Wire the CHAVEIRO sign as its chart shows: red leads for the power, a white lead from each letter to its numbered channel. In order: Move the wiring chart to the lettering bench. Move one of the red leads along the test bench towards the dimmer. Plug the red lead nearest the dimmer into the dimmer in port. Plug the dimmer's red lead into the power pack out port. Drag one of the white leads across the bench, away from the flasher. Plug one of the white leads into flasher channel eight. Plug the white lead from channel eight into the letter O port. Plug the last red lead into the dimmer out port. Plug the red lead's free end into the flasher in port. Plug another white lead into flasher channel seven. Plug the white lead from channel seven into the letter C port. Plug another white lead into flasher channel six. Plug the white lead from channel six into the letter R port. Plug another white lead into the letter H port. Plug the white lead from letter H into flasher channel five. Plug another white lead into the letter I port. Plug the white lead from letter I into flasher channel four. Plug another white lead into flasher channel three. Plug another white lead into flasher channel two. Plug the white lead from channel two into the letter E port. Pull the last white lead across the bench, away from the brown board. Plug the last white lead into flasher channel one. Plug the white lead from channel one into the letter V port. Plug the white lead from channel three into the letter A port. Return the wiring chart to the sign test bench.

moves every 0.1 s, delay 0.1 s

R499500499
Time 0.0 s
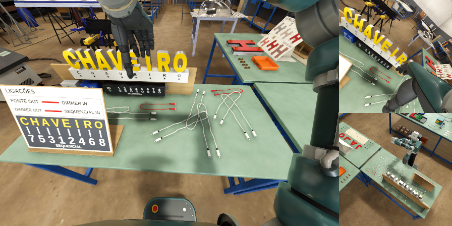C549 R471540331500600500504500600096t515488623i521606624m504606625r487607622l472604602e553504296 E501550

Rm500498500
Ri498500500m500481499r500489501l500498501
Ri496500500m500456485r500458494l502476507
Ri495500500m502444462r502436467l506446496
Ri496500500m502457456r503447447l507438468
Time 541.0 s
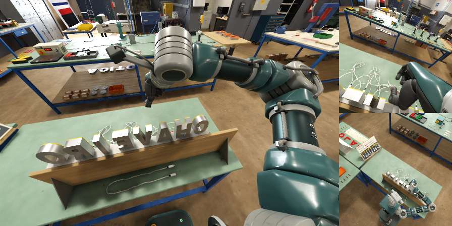C545 R476568330470595497490500599011t517528606i517566608m506544574r490540566l479539560e573544314 E489546

R499482498e501485500
R499476498e501480500
R499475498e501478499
R499481499e502482499
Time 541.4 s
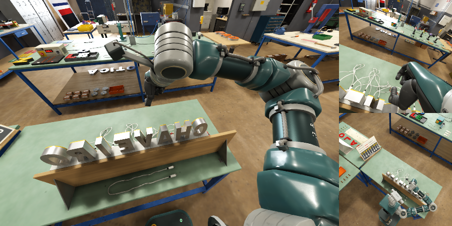C545 R476566330470595497490500599011t517528606i517566608m506544574r490540566l479539560e573544314 E489546

R499483499e501484500
R499479499e501481500
R499478498e502479499
R499481498e502481499
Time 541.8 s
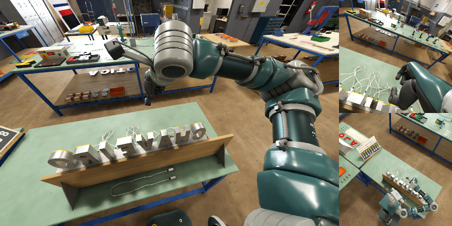C545 R476566330470595497490500599011t517528606i517566608m506544574r490540566l479539560e572544314 E489546

R499481498e502482499
R499482498e501483500
R499481499e501482500
R499478499e502480500
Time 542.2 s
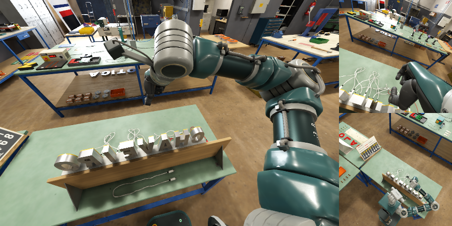C545 R476566330471596497490500599011t517528606i517566608m506544574r490540566l479539560e573543314 E489546

R499480498e502480499
R499486498e503484499
R499493498
hold
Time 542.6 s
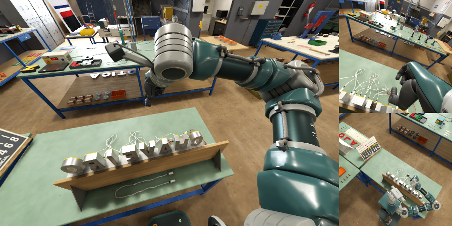C545 R476567330471596497490500599011t517528606i517566608m506544574r490540566l479539560e573544314 E489546

hold
hold
hold
hold
B496495501
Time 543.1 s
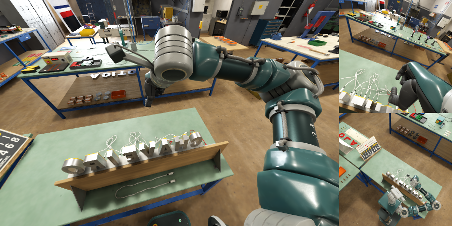C545 R476567330470595497490500599011t517528606i517566608m506544574r490540566l479539560e573544314 E489546

B488486502
B478475503
B469466503
B464459504
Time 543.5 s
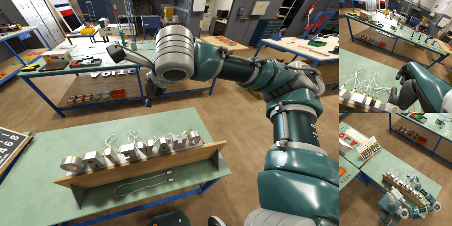C546 R477568329471596497490500599011t517528606i517566608m506544574r490540566l479539560e575544312 E489546

B462456504
B463458504
B468464504
B475472504
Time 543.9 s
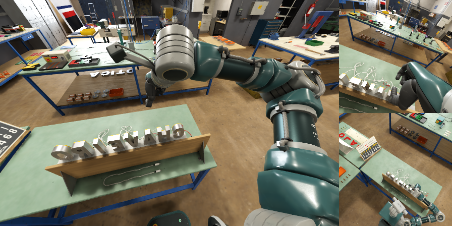C545 R476567330470595497490500599011t517528606i517566608m506544574r490540566l479539560e572544314 E489546

B484482502
B494493501
B500499506
B501501517
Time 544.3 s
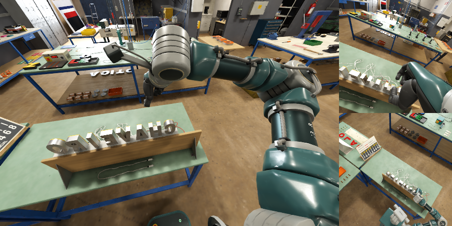C545 R474567331470595497490500599011t517528606i517566608m506544574r490540566l479539560e570544315 E489546

B500500529
R502499497 B500499540
B500498550
B500498559
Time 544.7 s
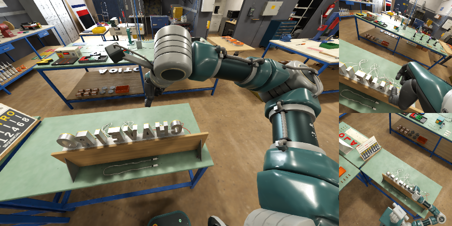C545 R476568330471596497490500599011t517528606i517566608m506544574r490540566l479539560e573544314 E489546

B499498566
B499498572
B500498576
B501499579
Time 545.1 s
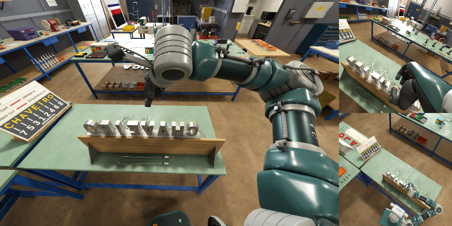C545 R475567330470595497490500599011t517528606i517566608m506544574r490540566l479539560e572544314 E489546

B500499579
B500498577
B500498573
B500498568
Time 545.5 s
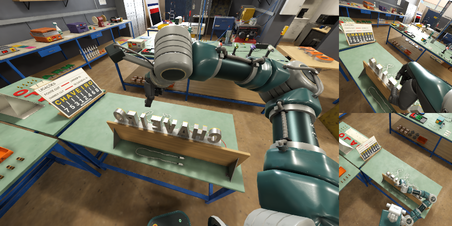C545 R476567330471596497490500599011t517528606i517566608m506544574r490540566l479539560e573544313 E489546

B500499562
B500499554
B500499544
B500499533
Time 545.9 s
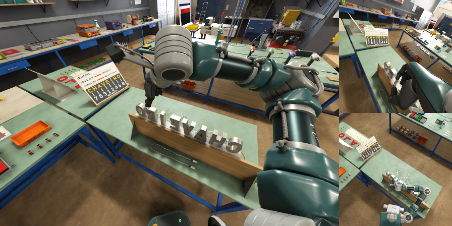C545 R476567330471596497490500599011t517528606i517566608m506544574r490540566l479539560e573544314 E489546

B500499522
B500500510
hold
hold
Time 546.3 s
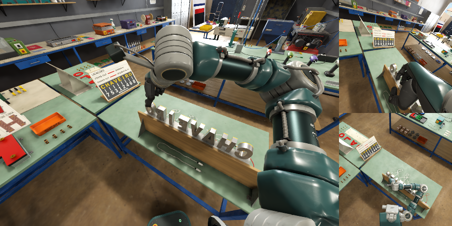C545 R476567330471596497490500599011t517528606i517566608m506544574r490540566l479539560e573544313 E489546

hold
hold
R493502488500504499500
R488508478500508499500
